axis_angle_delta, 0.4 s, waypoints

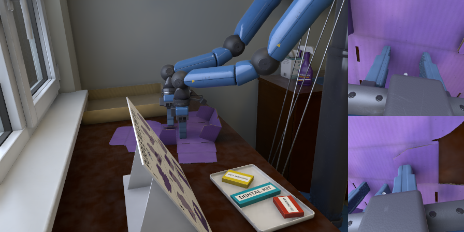R 599 -60 25, 2 34 -94, -5 -94 -34, 0. L 550 36 15, 1 0 -100, -5 -100 0, 50. Base. Camera 596 1161 503, -1 -94 -34, -100 3 -5

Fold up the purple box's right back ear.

right position: 0.2 -0.1 0.3; rotation: 0.16 0.98 0.08 0.2
left position: -0.1 0.0 -0.9; rotation: -0.72 -0.63 -0.29 0.3; gripper: 5.0
